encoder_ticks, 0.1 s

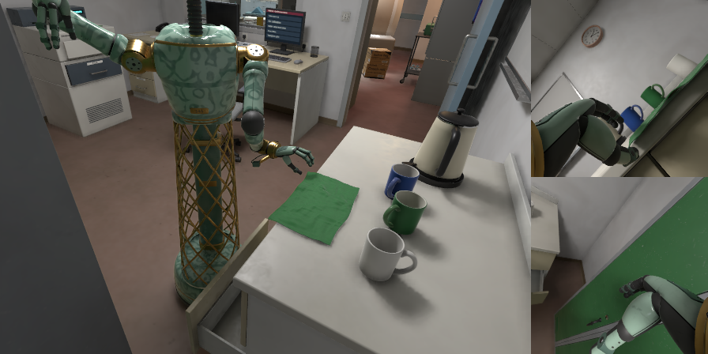R joints 161 60 73 96 108 100 -145, 339 -263 1300, 0 0 -100, 100 0 0, 81, tips 13 -10 103, 18 89 104, 3 90 105. L joints 59 -6 -8 109 71 110 48, 239 352 897, 48 66 -58, -34 -46 -82, 44, tips 13 -13 104, 18 -68 105, 4 -71 105. Torso joints 771. Camera 1094 84 1440, -82 13 -56, 12 99 6
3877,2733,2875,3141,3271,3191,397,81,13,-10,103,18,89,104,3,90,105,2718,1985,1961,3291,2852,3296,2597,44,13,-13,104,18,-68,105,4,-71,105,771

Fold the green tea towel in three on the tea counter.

3877,2732,2875,3140,3271,3191,396,81,13,-10,103,18,89,104,3,90,105,2656,1950,1922,3176,2903,3259,2560,48,13,-9,104,18,-70,105,4,-70,105,771
